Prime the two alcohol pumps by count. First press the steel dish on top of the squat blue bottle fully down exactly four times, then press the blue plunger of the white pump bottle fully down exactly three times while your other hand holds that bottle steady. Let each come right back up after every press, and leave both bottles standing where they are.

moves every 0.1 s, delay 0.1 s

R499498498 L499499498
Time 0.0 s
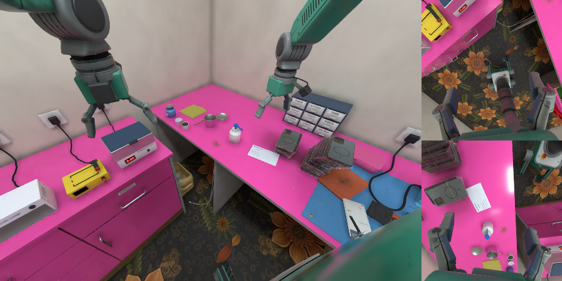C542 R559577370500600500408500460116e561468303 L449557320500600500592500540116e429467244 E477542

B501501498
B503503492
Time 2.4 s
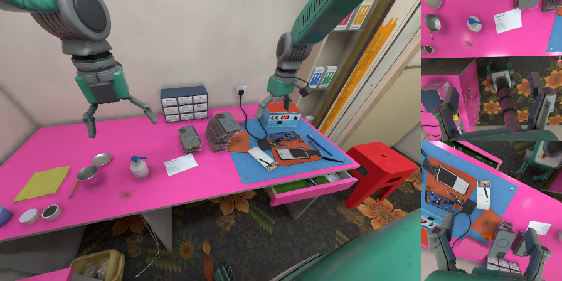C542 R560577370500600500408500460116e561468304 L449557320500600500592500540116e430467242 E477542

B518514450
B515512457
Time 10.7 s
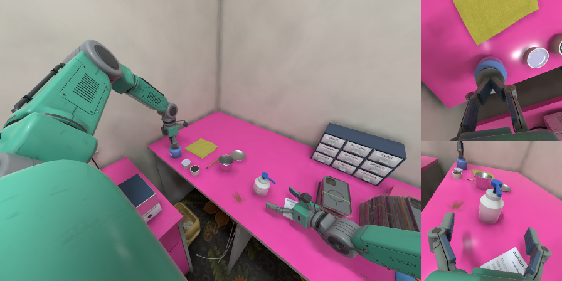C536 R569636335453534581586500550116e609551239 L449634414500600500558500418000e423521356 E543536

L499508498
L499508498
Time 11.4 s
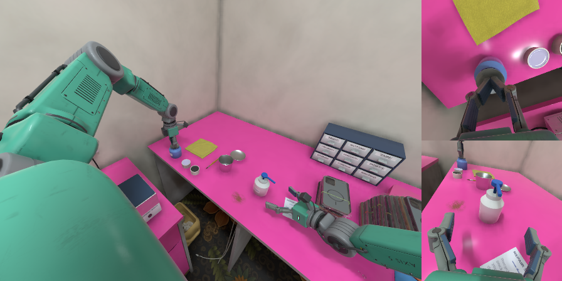C536 R569636335453534581586500550116e609552240 L449633414500600500558500418000e423522356 E543536

L500487498
hold
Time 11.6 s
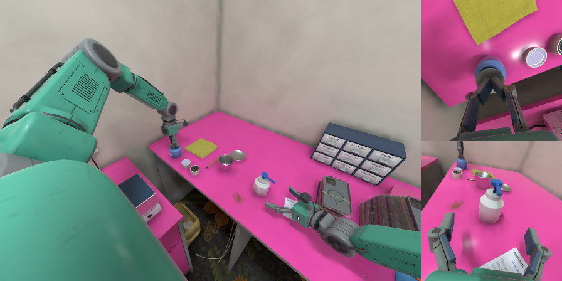C536 R569637335453534581586500550116e609552239 L449632414500600500558500418000e422521355 E543536

L500496498
L500504498
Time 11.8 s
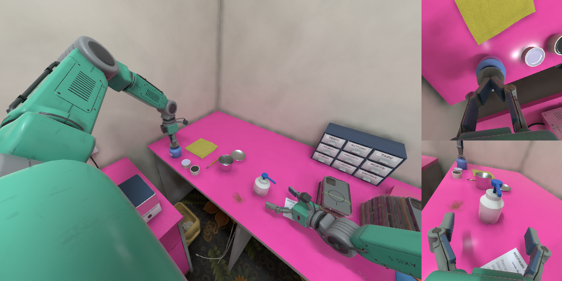C536 R569637334453534581586500550116e609552239 L449630413500600500558500418000e422520354 E543536

L500509498
L500510498
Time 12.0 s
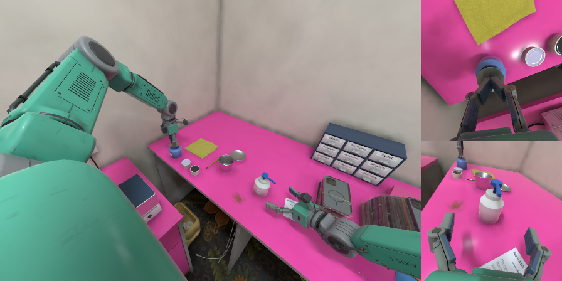C536 R569637334453534581586500550116e609551238 L449631413500600500558500418000e422520354 E543536

L500509498
L499509498
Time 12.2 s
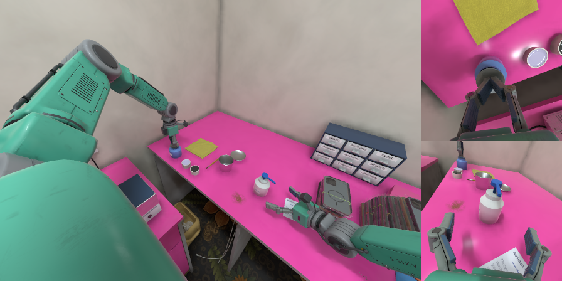C536 R569636334453534581586500550116e609551239 L449633413500600500558500418000e423521355 E543536

L499510497
hold
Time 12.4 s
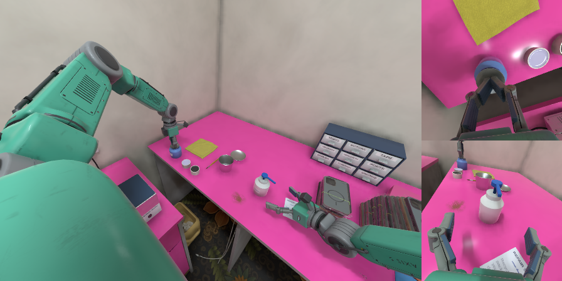C536 R569636335453534581586500550116e609552239 L449634414500600500558500418000e423522356 E543536

hold
L499502498
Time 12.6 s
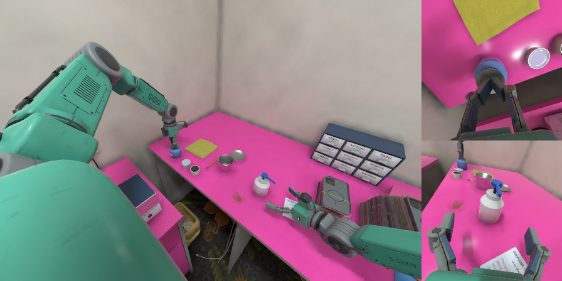C536 R569636335453534581586500550116e609552240 L449634414500600501558500418000e423523356 E543536

L500494498
L500488498
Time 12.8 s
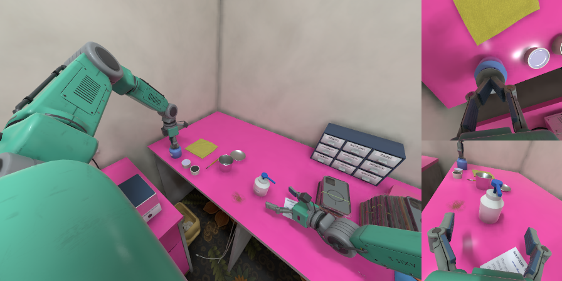C536 R569637335453534581586500550116e609552240 L449634414500600500558500418000e423522356 E543536

L500487498
hold
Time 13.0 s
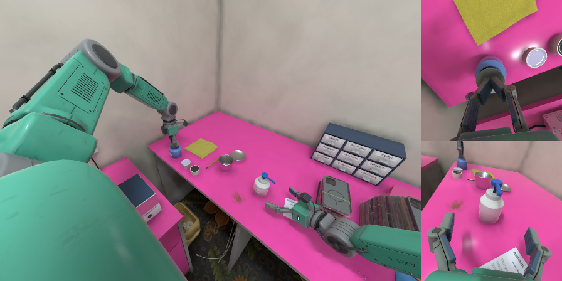C536 R569637335453534581586500550116e609552239 L449631414500600500558500418000e422521355 E543536

L500497498
L499504497
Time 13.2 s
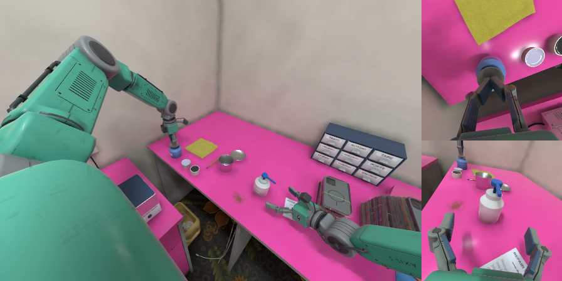C536 R569637334453534581586500550116e609552239 L449630413500600500558500418000e422519354 E543536

L499509497
L500510498
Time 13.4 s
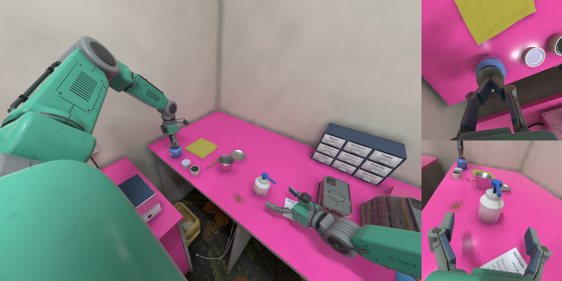C536 R569637334453534581586500550116e609551238 L449631413500600500558500418000e422520354 E543536

L500509498
L500509498
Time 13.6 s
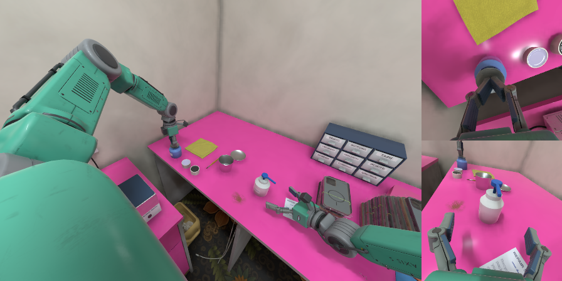C536 R569636334453534581586500550116e609551239 L449633413500600500558500418000e423521355 E543536

L500510498
hold
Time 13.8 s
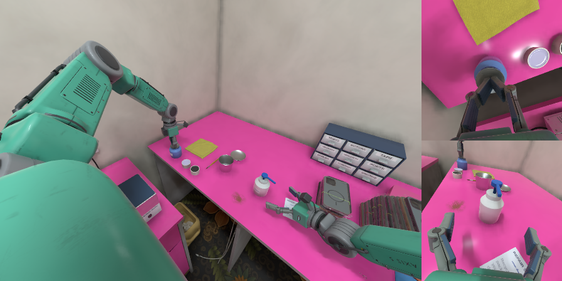C536 R569636335453534581586500550116e609552239 L449634414500600500558500418000e423522356 E543536

hold
L499502498
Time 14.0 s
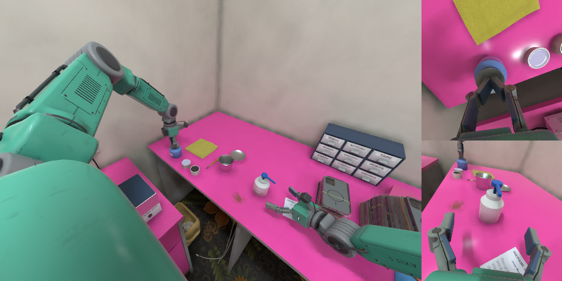C536 R569636335453534581586500550116e609552240 L449634414500600501558500418000e424523357 E543536

L500494498
L500488498
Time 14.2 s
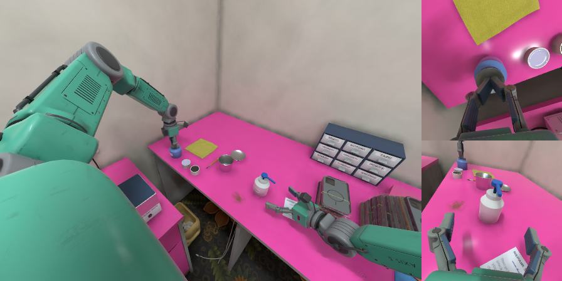C536 R569637335453534581586500550116e609552240 L449634414500600500558500418000e423522356 E543536

L500487498
hold
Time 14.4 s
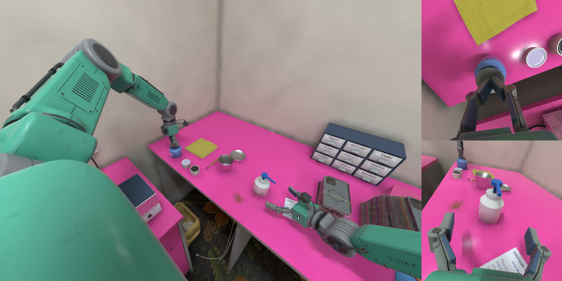C536 R569637335453534581586500550116e609552239 L449631414500600500558500418000e422520355 E543536

L500497498
L500504498
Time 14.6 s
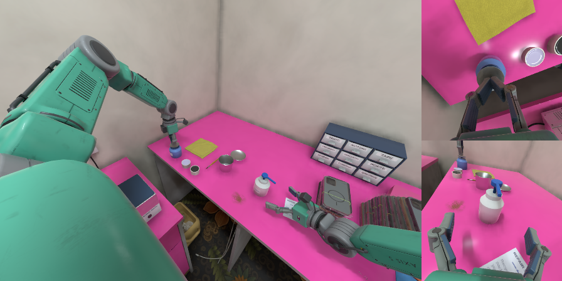C536 R569637334453534581586500550116e609552239 L449630413500600500558500418000e422519354 E543536

L500509498
L499510498
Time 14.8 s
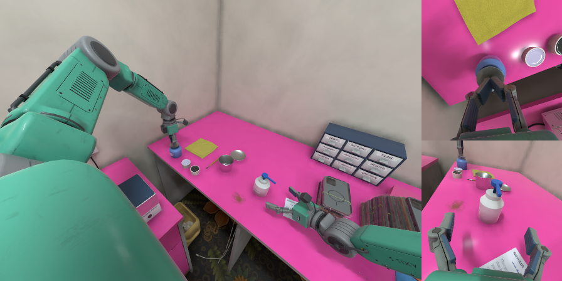C536 R569636334453534581586500550116e609551238 L449631413500600500558500418000e423520355 E543536

L499509497e502513504
L499509497e501512503
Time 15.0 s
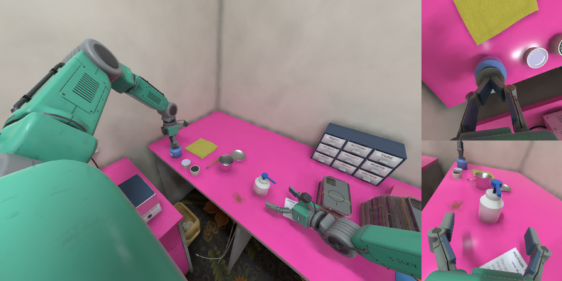C536 R569636334453534581586500550116e609551239 L449633413500600500558500418000e423521355 E543536

L499510497e503511503
L499510497e504510503
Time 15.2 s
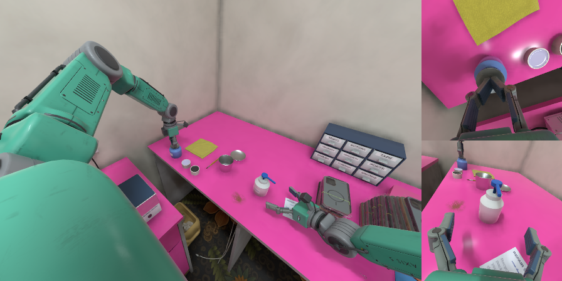C536 R569636335453534581586500550116e609552239 L449634414500600500558500418000e423522356 E543536

Le503510503
hold
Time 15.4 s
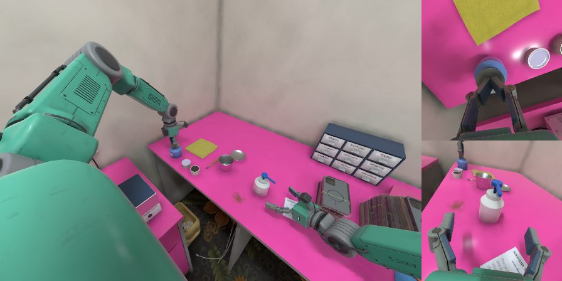C536 R569636335453534581586500550116e609552240 L449634414500600501558500418000e423523356 E543536

hold
L499499497
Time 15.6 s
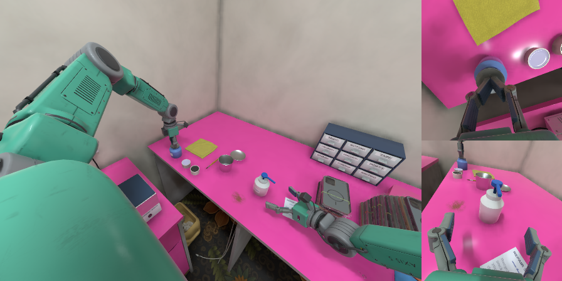C536 R569636335453534581586500550116e609552240 L449634415500600501558500418000e423523357 E543536

L499487497
L499472497
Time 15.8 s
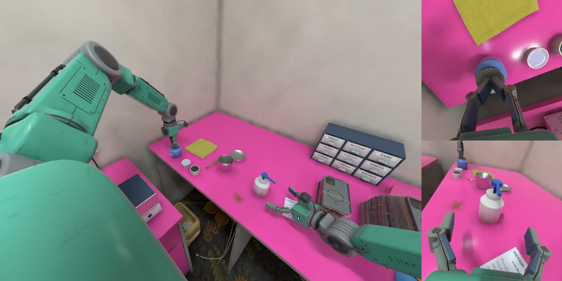C536 R569637335453534581586500550116e609552239 L449632414500600500558500418000e423522356 E543536

L501460496
L509454492
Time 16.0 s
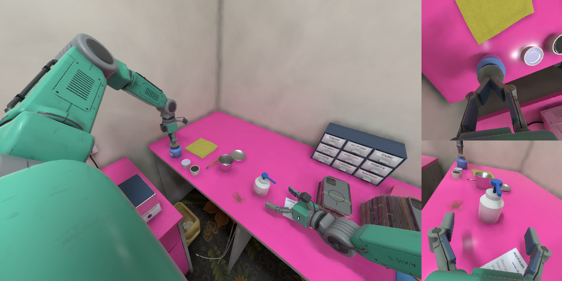C536 R569637334453534581586500550116e609551238 L449626413500600500558500418000e421518353 E543536

L518458487e502476492
L530466481e510478494
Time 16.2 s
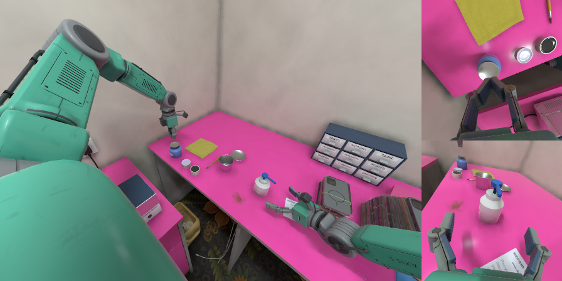C536 R569636334453534581586500550116e610551238 L452617411501600500558500418000e420512351 E543536

L538474477e518480496
L543481474e524482498
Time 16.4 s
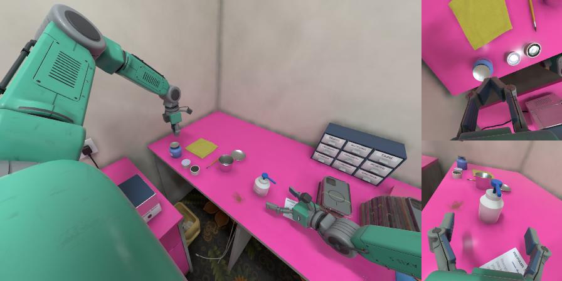C536 R569636334453534581586500550116e610551238 L459611407500600500558500418000e421506349 E543536

L545485473e527485499
L545489472500501500500e529488499
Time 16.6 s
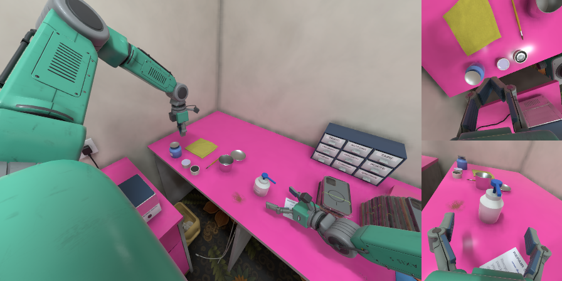C536 R569637334453534581586500550116e609552238 L468607402500600500558500418000e426501348 E543536

R499499499 L545492472e530491499
R496502503 L545493472e531492499
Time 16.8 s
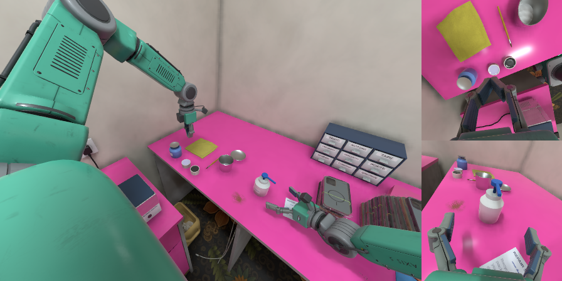C536 R569636334453534581586500550116e609551238 L478606396500600500557501418000e432497347 E543536

R493505509 L545494472e533494499
R488509515 L545495473e534496499
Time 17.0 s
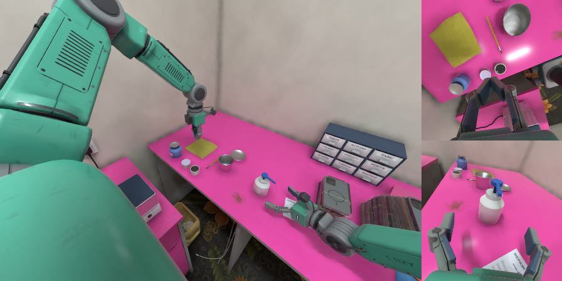C536 R568638336452534581586500550116e608552239 L487604391500600500557501418000e439494346 E543536

R486510519 L545497472e535497498
R484510521 L545497473e536499497
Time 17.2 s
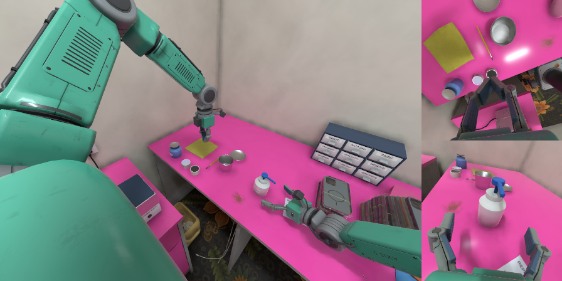C536 R565640340452534581586501551116e605555241 L497604385500600500557500418000e446493345 E543536

R485508522 L546498472e537501496
R486505520 L546498472e537502495
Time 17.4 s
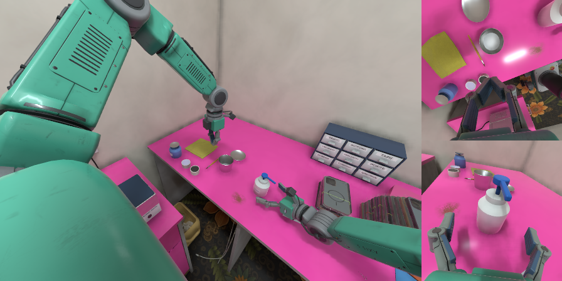C536 R562643345452534581586500551116e600559244 L507604379500600500557500418000e454491344 E543536

R489502517500501499460 L545498472500500500500e537504494
R492501512500501499460 L545499472
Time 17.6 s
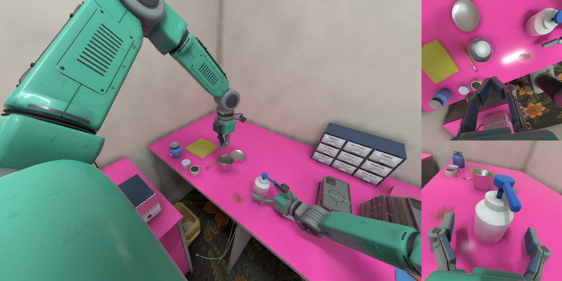C536 R559644349452534581586500551116e595563247 L517604374500600500557500418000e462491342 E543536

R494500508500500500460 L545501472
R497499504 L546502473
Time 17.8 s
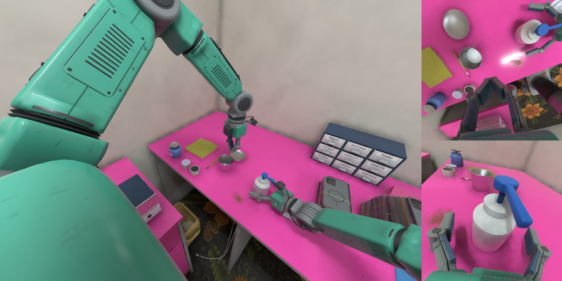C536 R557644352453535581586500550116e591564248 L527604368499600500557501418000e470491340 E543536

L545504473
R500498497501501500460 L545507473
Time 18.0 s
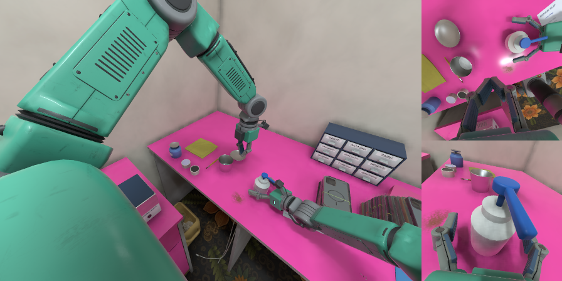C536 R557645353452535581586500551099e589565249 L537605362499600500557501418000e478492337 E543536

R500498497501501500471 L543510473
R500498498500500500500 L537514477
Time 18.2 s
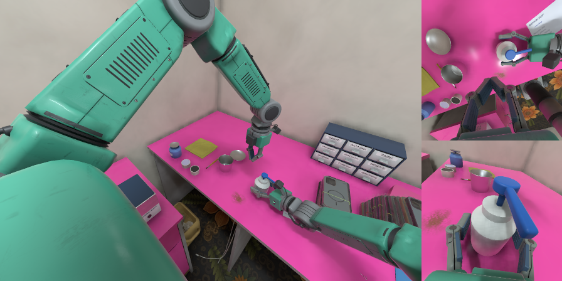C536 R557644353453534582587500550076e589565249 L546607357499600500557501418000e486494334 E543536

L528516483e524523498
L517517489
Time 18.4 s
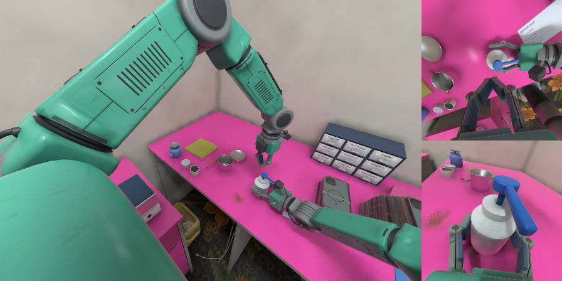C536 R557645353453534581586500550061e589566249 L554611353499600500557501418000e493498332 E543536

L507515494
L502508497
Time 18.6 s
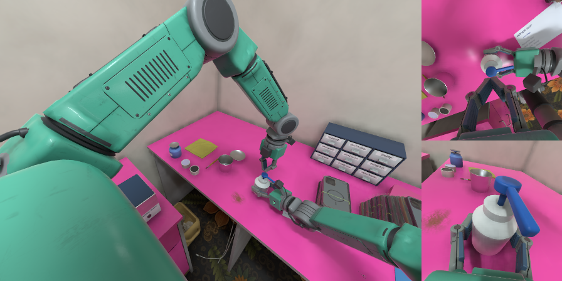C536 R557645353453534581586500550061e589565249 L557615351499600500557501418000e497501332 E543536

hold
hold
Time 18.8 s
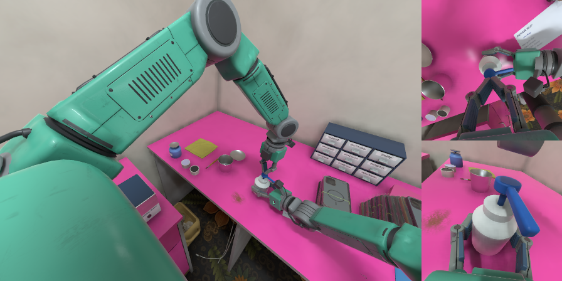C536 R556645353453534581586500550061e589565249 L557617350499600500557500418000e498503332 E543536

hold
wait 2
R499497497
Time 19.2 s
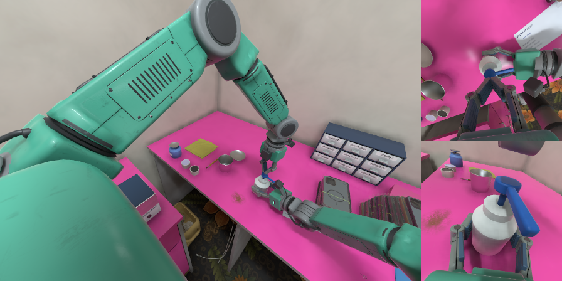C536 R556645353453534581586500550061e589565249 L557617351500600500557500418000e498503332 E543536

hold
hold
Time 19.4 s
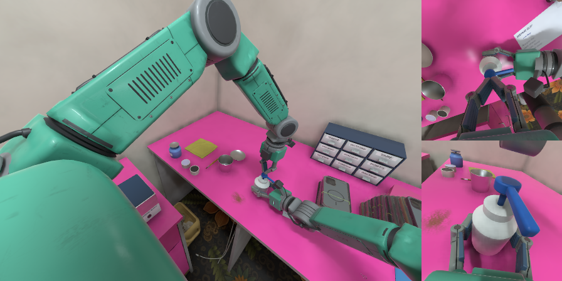C536 R556644353453534581586500550061e589565249 L557617351500600500557500418000e498503332 E543536

hold
L501506500
L501513502
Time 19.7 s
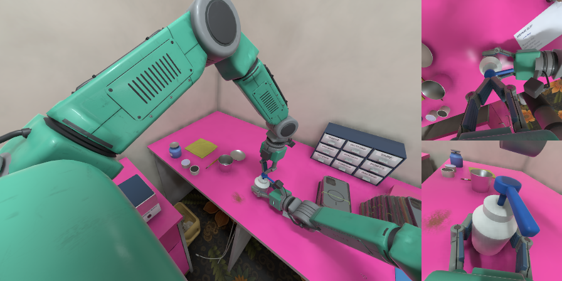C536 R556644353453534581586500550061e589565249 L557617351500600500557500418000e498503332 E543536

L500517501
L500516499
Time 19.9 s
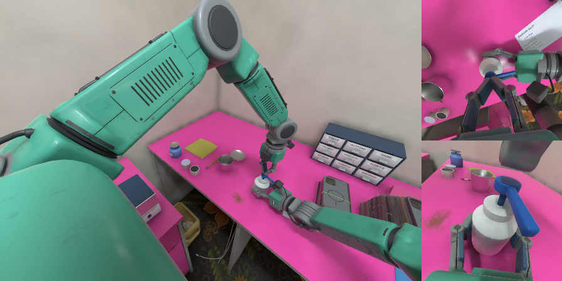C536 R556644353453534581586500550061e589565249 L557620351500600500557500418000e499505332 E543536

L499514498
L499516498
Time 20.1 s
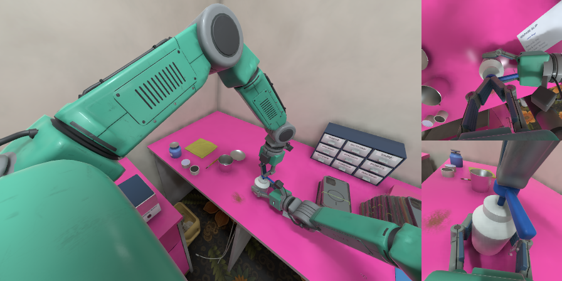C536 R557645353453534581586500550061e589565249 L557623351500600500557500418000e500507333 E543536

L499517498
L499517499
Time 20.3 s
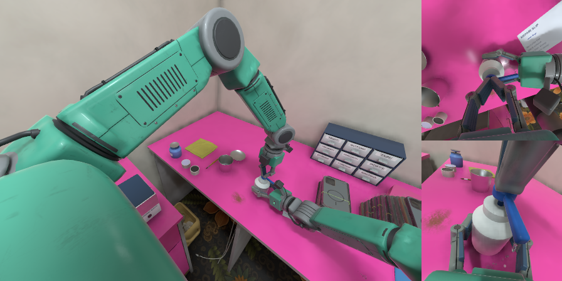C536 R557645353453534581586500550061e589566250 L558624352500600500557500418000e501509333 E543536

L499516499
L498515499
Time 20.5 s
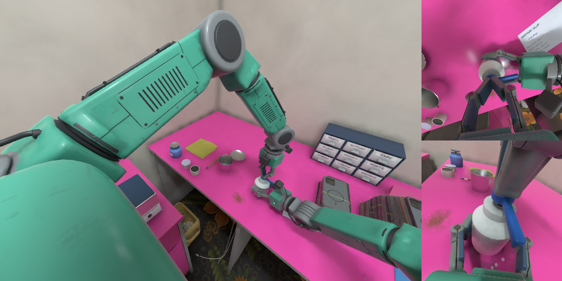C536 R557645354453534581586500550061e589566250 L558625352500600501557500418000e502510334 E543536

hold
hold
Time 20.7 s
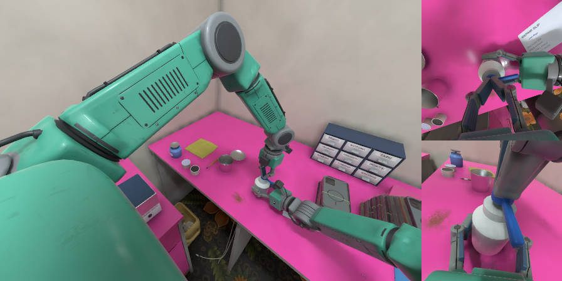C536 R557645354453534581586500550061e589566250 L558625352500600501557500418000e502510334 E543536

L499504499
L499494499
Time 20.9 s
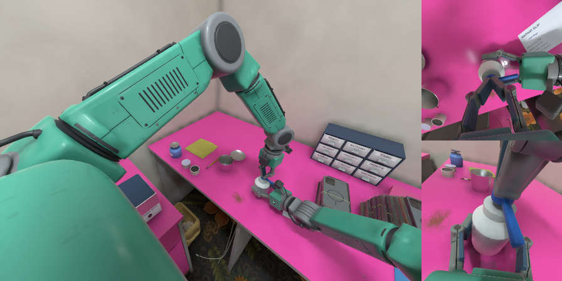C536 R557645354453534581586500550061e589566250 L558625352500600501557500418000e502510334 E543536

L499488499
L499487499
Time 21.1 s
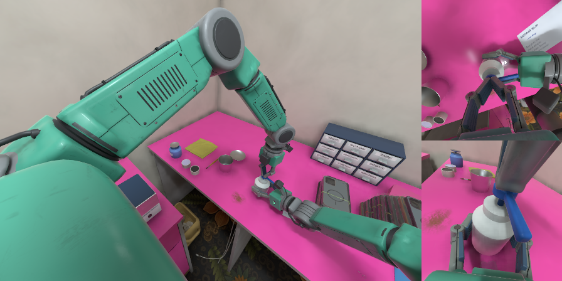C536 R557645354453534581586500550061e589566250 L558623352500600500557500418000e501508333 E543536

hold
L500497498
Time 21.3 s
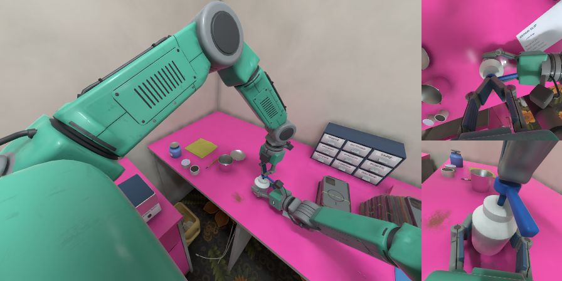C536 R556644353453534581586500550061e589565249 L557621352500600500557500418000e500506332 E543536

L499507498
L499513498
